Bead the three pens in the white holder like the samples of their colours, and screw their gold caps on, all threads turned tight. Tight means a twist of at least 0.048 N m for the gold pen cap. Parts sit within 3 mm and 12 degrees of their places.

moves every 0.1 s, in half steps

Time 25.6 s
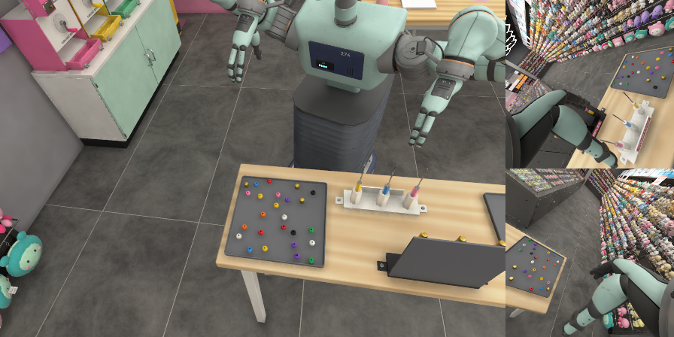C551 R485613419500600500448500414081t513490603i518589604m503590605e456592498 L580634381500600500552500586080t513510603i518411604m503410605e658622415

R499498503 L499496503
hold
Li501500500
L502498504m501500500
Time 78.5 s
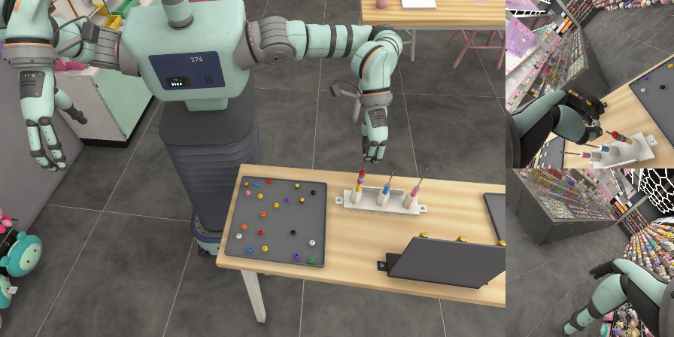C551 R418588340500600500499500400081t513490603i518589604m503590605e357562404 L553648376499600499484501599010t512473604i520451606m506450606e576629463

L502498510
hold
L499498503
hold
hold
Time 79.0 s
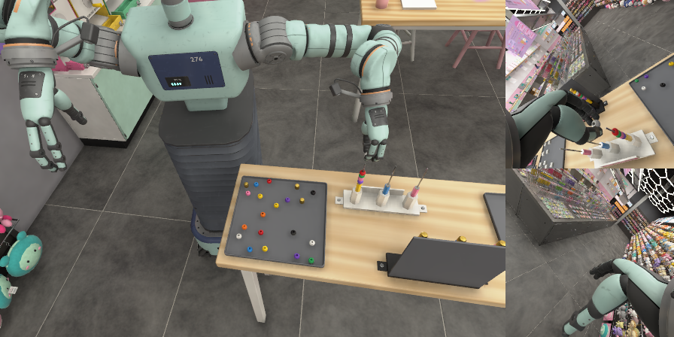C551 R418588340500600500499500400081t513490603i518589604m503590605e357562404 L553648376500600500484500599010t512473604i520451606m506450606e575630464

hold
hold
hold
hold
hold
L496496502
hold
L496496502
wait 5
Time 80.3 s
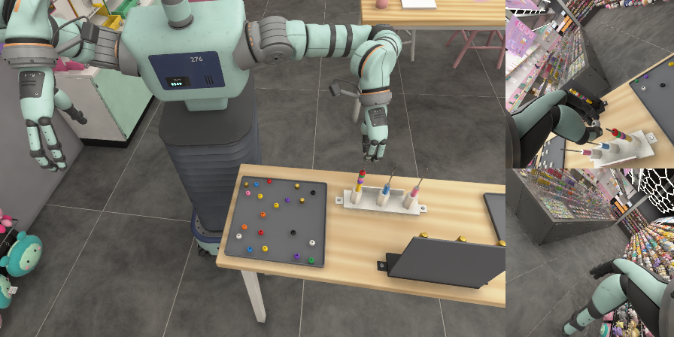C551 R418588340500600500499500400081t513490603i518589604m503590605e357562404 L553648376500600500484500599010t512473604i520451606m506450606e576630464

L498512501
L500528500
L500526500
L498518501
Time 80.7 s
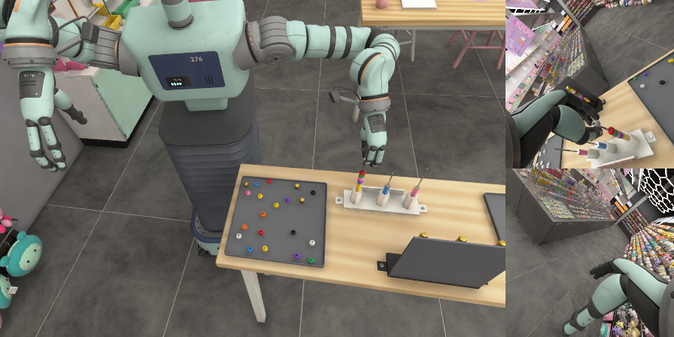C551 R418588340500600500499500400081t513490603i518589604m503590605e357562404 L553652376500600500484500599010t512473604i520451606m506450606e575632465

L496514502
L497514504
L499524503
L497532504t501499500i500501500
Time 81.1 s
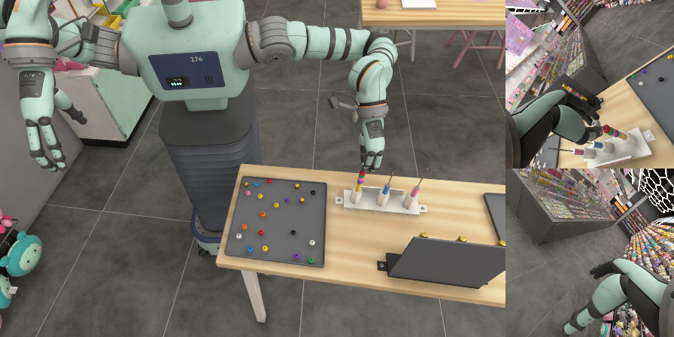C551 R418588340500600500499500400081t513490603i518589604m503590605e357562404 L553658376500600500484500599010t512473604i520451606m506450606e574635466

L497522504t500499500
L499508503t500501500i500499500m500499500
Lt500501500m500498500
Lt500502500i500497500m500497500
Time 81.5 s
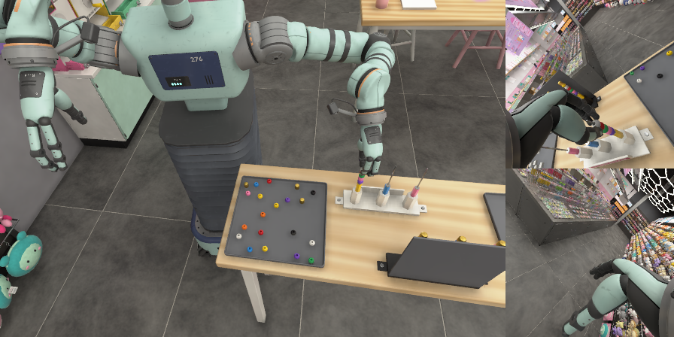C551 R418588340500600500499500400081t513490603i518589604m503590605e357562404 L553661376500600500484500599012t512474605i521450606m506449606e574637467

Lt500503500i500497500m500497500
Li500495500m500496500
Lt500501500
L499492503i500498500m500499500
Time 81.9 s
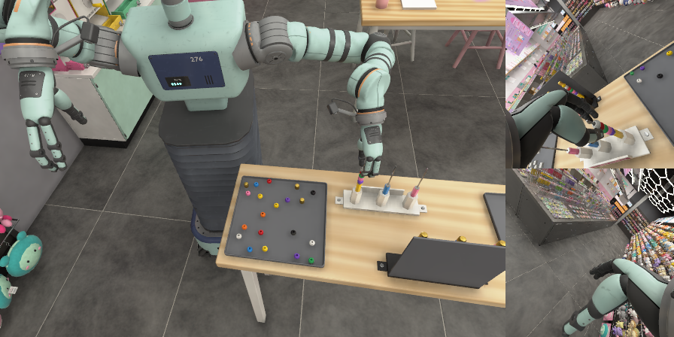C551 R418588340500600500499500400081t513490603i518589604m503590605e357562404 L553661376500600500484500599017t512476605i520446606m506446606e574637467

L499470503
L493448499502502499500
L471442485502510499500
L447450468500518500500e510452447
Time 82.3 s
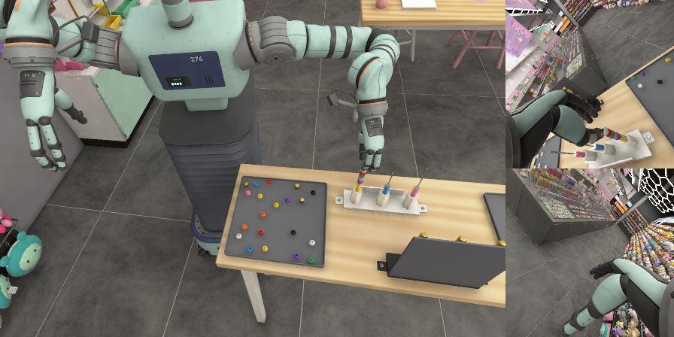C551 R418588341500600500499500400081t513490603i518589604m503590605e357562404 L551653375500600500487500599018t512476605i520445606m506446606e576630463

L427488462500526500500
L414528463498532501500
L411550471498536501500
L412554482498538501500e497514453
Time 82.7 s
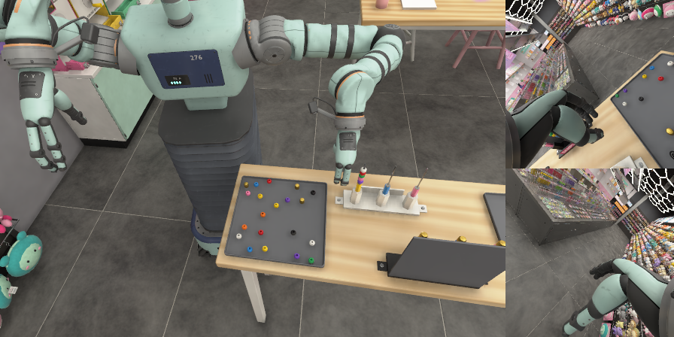C551 R418589340500600500499500400081t513490603i518589604m503590605e357561404 L536655367501600500506500600018t512476605i520445606m506446606e576624451

L413558495499538503500e492540455
L410560505499538503500e487558458
L410560516498534501500e483566464
L411564527498528501500e477574469
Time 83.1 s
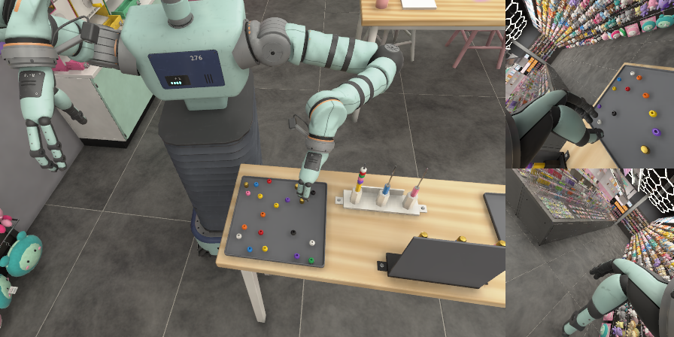C551 R418588340500600500499500400081t513490603i518589604m503590605e357561404 L515670367501600500536500593018t512476605i520445606m506446606e574634442

L416564533501516502500e474578477
L426560535
L445552528
L466540521
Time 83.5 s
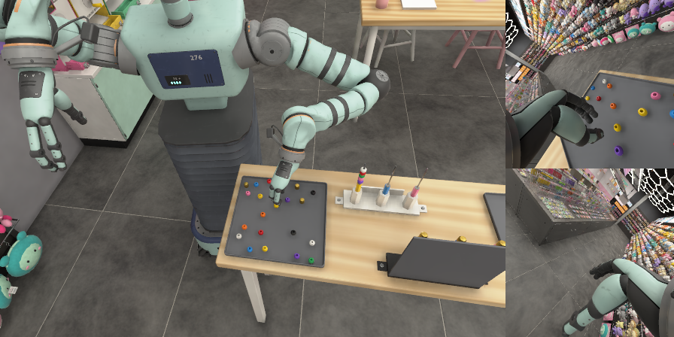C551 R418588340500600500499500400081t513490603i518589604m503590605e357561404 L499684373500600500542500591018t512476605i520445606m506446606e568649439

L485520511
L495504504
hold
hold
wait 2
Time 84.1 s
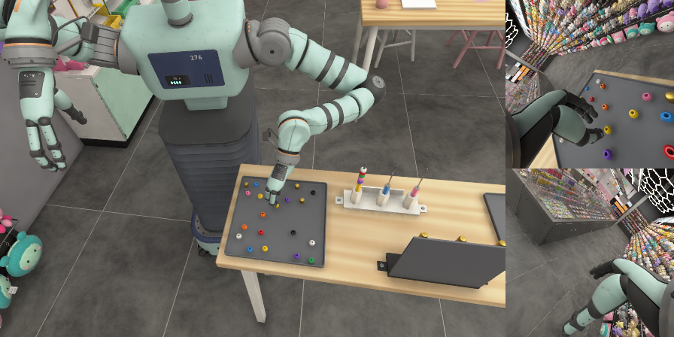C551 R418588340500600500499500400081t513490603i518589604m503590605e357561404 L498687375500600500542500591018t512476605i520445606m506446606e567652439

hold
L501496502
hold
hold
L499498503
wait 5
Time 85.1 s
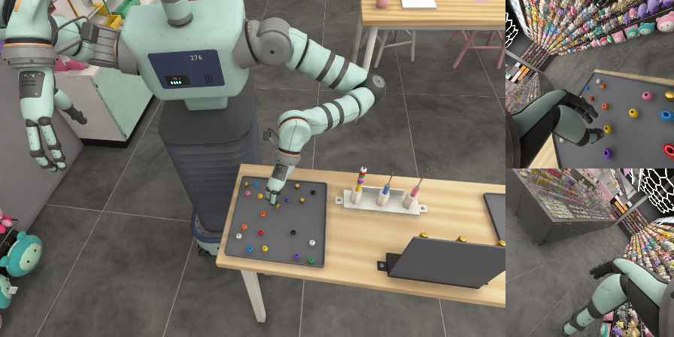C551 R418588340500600500499500400081t513490603i518589604m503590605e357561404 L498687375500600501542500591018t512476605i520445606m506446606e567652440

L498520501
L498540501
L498540501
L498530501t500496500i500505500m500504500
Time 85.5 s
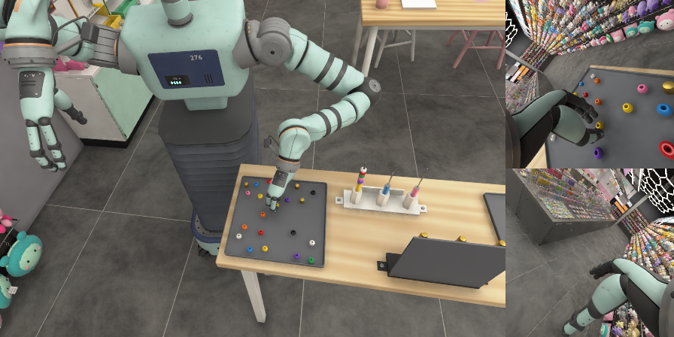C551 R418588340500600500499500400081t513490603i518589604m503590605e357561404 L498695374500600501542500591018t512476605i520445606m506446606e565656442

L499520503t500494500i500507500m500506500
L499510503i499507500
Lt500495500i499508500m500506500
Lt500498499i499503499m499502499
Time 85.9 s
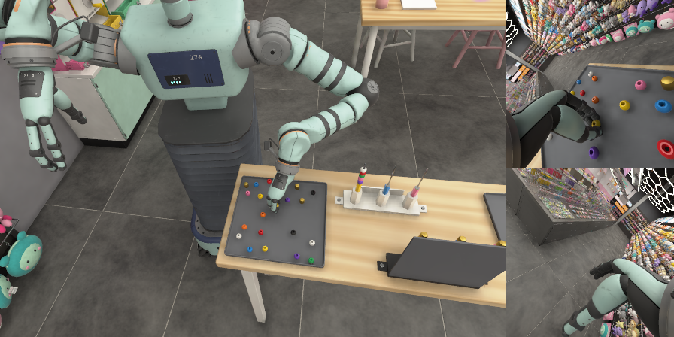C551 R418588340500600500499500400081t513490603i518589604m503590605e357561404 L498697374500600500542500591009t512472605i520451607m506450606e564658443

hold
L499502503
L499500503
L499494503
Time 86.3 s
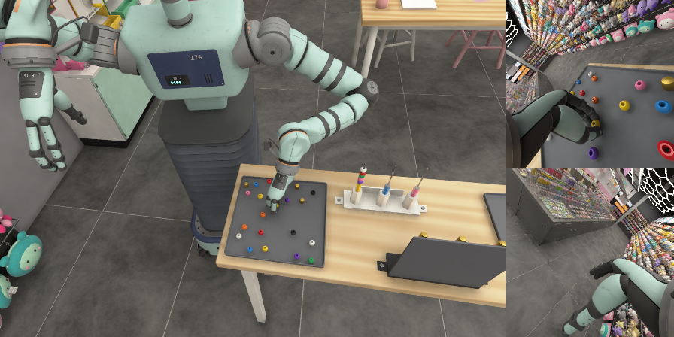C551 R418588340500600500499500400081t513490603i518589604m503590605e357561404 L498697374500600500542500591009t512473604i520451606m505451605e564658443

L501486502
L505470497
L512452492500498500500
L530434479500490500500
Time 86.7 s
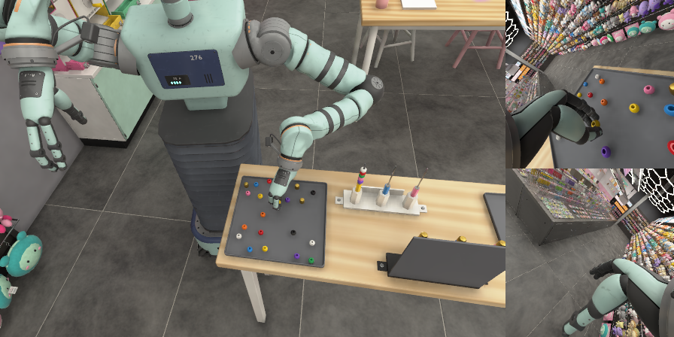C551 R418588340500600500499500400081t513490603i518589604m503590605e357561404 L500689373500600500541500591009t512473604i520451606m505451605e566654441

L547424469500482500500e524446484
L559422466499478498500e525442492
L567424468499476498500
L572424475500472500500
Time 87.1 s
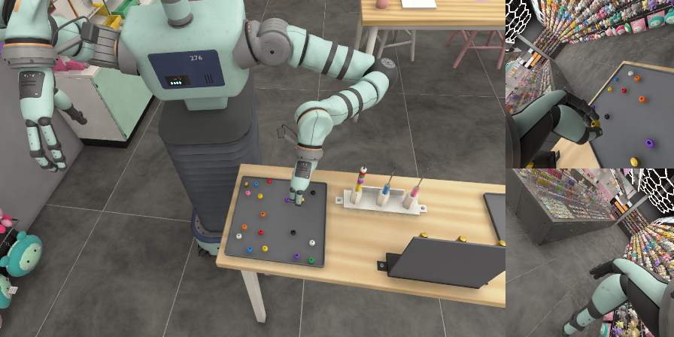C551 R418588340500600500499500400081t513490603i518589604m503590605e357561404 L514673365500600500524500597009t512473604i520451606m505451605e572640439

L578426483500470500500
L582430495499468498500e516434530
L580432506499468498500e511446537
L580434520500470500500e509462547
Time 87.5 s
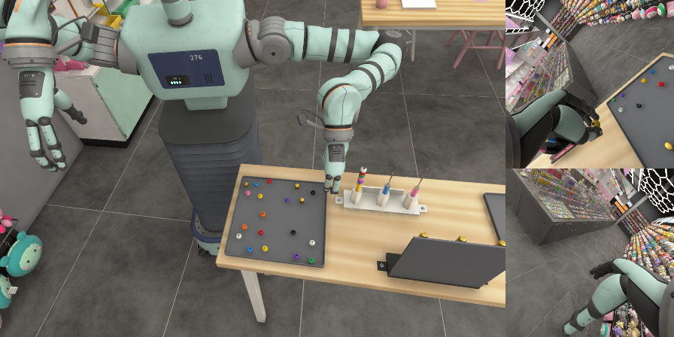C551 R418588340500600500499500400081t513490603i518589604m503590605e357561404 L530660364500600500503500600009t512473604i520451606m505451605e576625446

L582440532500474500500
L580450542499478498500
L575458551501482497500
L561476549501488497500
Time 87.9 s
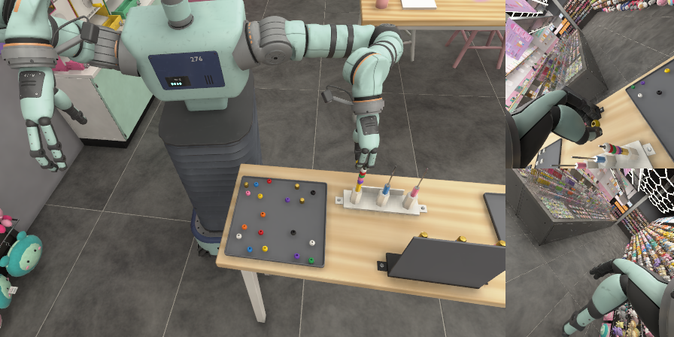C551 R418588340500600500499500400081t513490603i518589604m503590605e357562404 L549648373499600500485500599009t512473604i520451606m505451605e576627459

L540490538501494497500
L519496522
hold
hold
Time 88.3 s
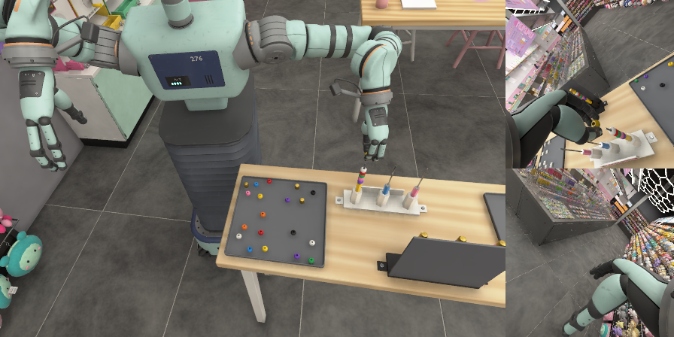C551 R418588340500600500499500400081t513490603i518589604m503590605e357562404 L553648376500600500484500599009t512473604i520451606m505451605e575630464

hold
hold
hold
hold
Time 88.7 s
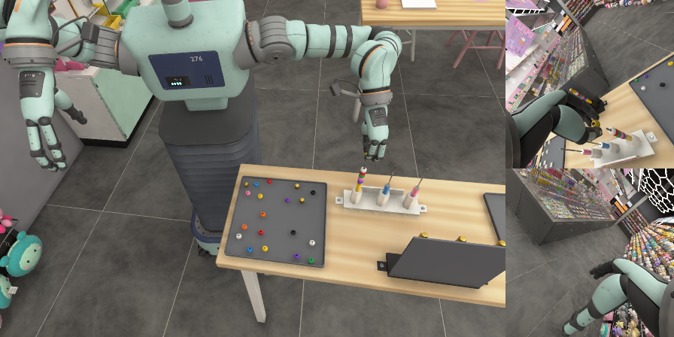C551 R418588340500600500499500400081t513490603i518589604m503590605e357562404 L553648376500600500484500599009t512473604i520451606m505451605e576630464

L497496504
hold
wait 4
L498514501
L497528499
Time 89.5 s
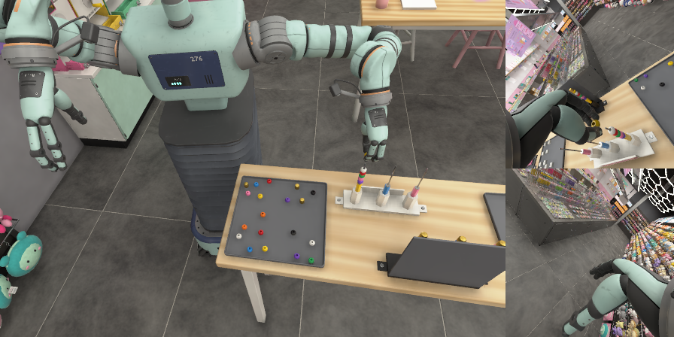C551 R418588340500600500499500400081t513490603i518589604m503590605e357562404 L553649376500600500484500599009t512473604i520451606m505451605e575631464

L497526499
L498518501
L497514504
L497512504
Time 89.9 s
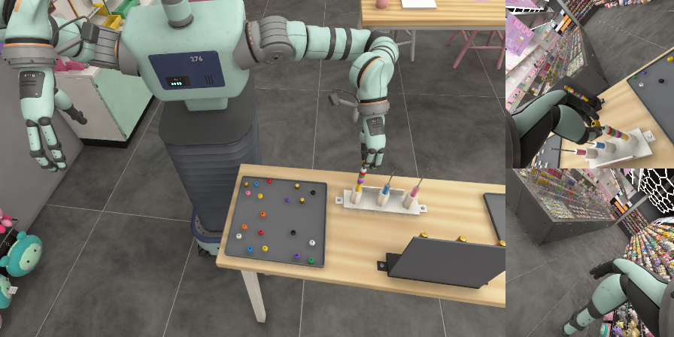C551 R418588340500600500499500400081t513490603i518589604m503590605e357562404 L553654376500600500484500599009t512473604i520451606m505451605e575634465

L499512503
L499512503t500498500
L497508504t500499500i500501500
L497504504t500501500i500499500m500499500e496512497
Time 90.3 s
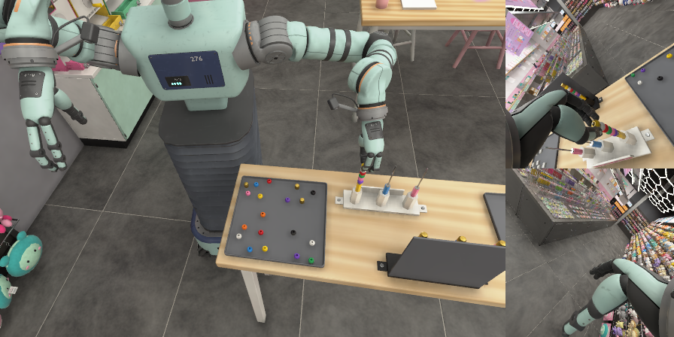C551 R418588340500600500499500400081t513490603i518589604m503590605e357562404 L553658376500600500484500599009t512473605i520451606m505451605e574636466

Lt500501500i500498500m500498500
L498496501t500502500i500497500m500497500
Lt500503500i500497500m500497500
Li500495500m500496500
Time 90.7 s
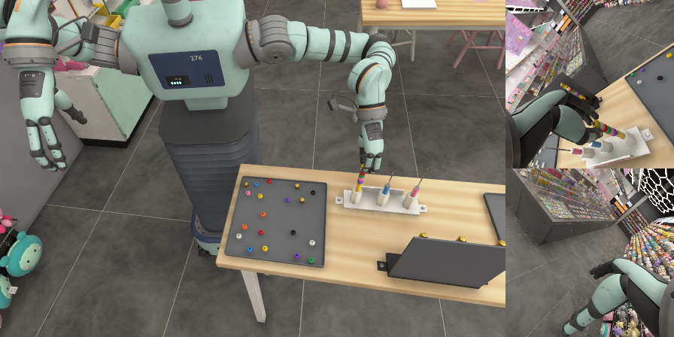C551 R418588340500600500499500400081t513490603i518589604m503590605e357561404 L553658376500600500484500599014t512475605i520448606m505449605e574637465

Lt501501500
L497492504i500498500
L496472500
L489454492
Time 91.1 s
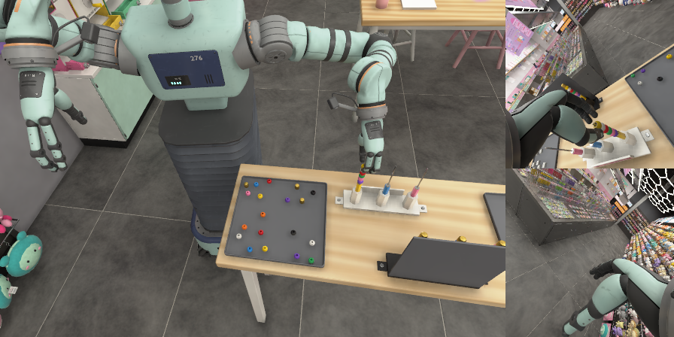C551 R418588340500600500499500400081t513490603i518589604m503590605e357561404 L553656376500600500484500599018t512476605i520445606m505446605e574635465

L470456470500504500500
L448468447500506500500
L434498436500508500500
Re501502497 L425526436498508501500e496442422
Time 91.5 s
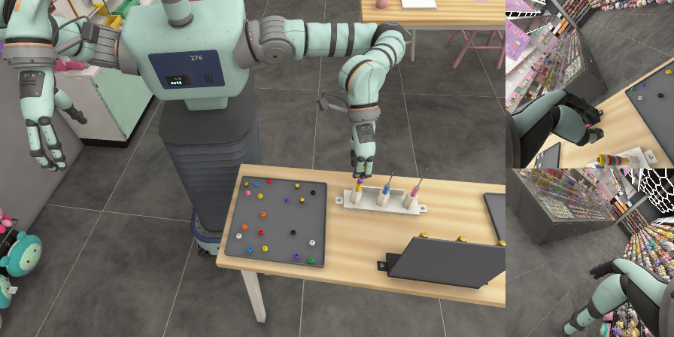C551 R418588340500600500499500400081t513490603i518589604m503590605e357561404 L543651366500600501488499599018t512476605i520445606m505446605e576621452

Re499502498 L424538443498508501500e492472418
L424542447498510501500e485524412
L421544451496512502500e479572413
L414548454496512502500
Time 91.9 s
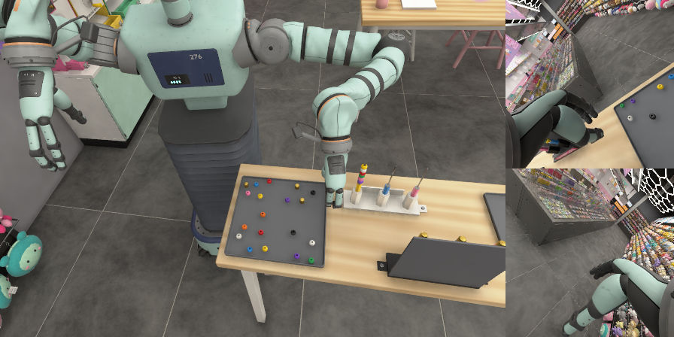C551 R418588340500600500499500400081t513490603i518589604m503590605e357561404 L527661353500600500494500600018t512476605i520445606m505446605e573624434

L411550460498512501500
L408548464500512500500
L407550471498510501500
L407550477498510501500
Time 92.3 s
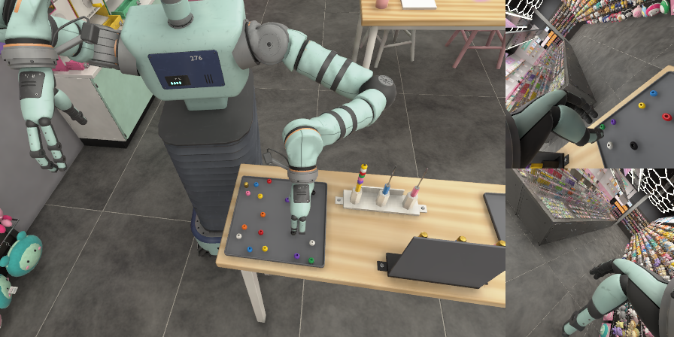C551 R418588340500600500499500400081t513490603i518589604m503590605e357561404 L507673345500600500502500600018t512476605i520445606m505446605e564640417

L413552484498510501500
L421554487498508501500
L441546492
L463534497500502500500
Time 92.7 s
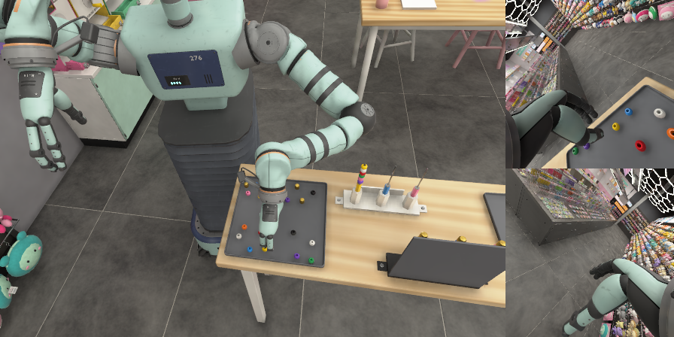C551 R418588340500600500499500400081t513490603i518589604m503590605e357561404 L491684342500600500508500600018t512476605i520445606m505446605e552651409

L483518501
hold
hold
hold
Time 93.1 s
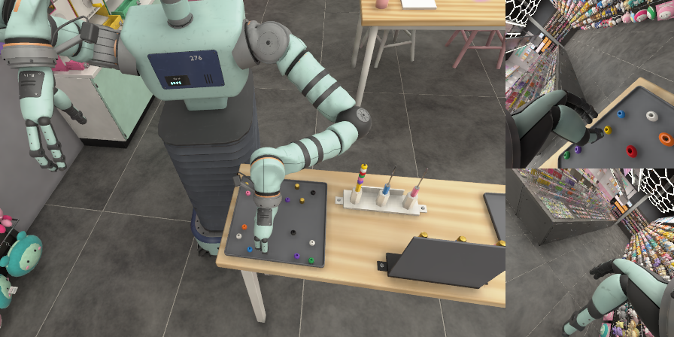C551 R418588340500600500499500400081t513490603i518589604m503590605e357561404 L489687342500600500508500600018t512476605i520445606m505446605e551653409

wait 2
L500496500
hold
L501496502
hold
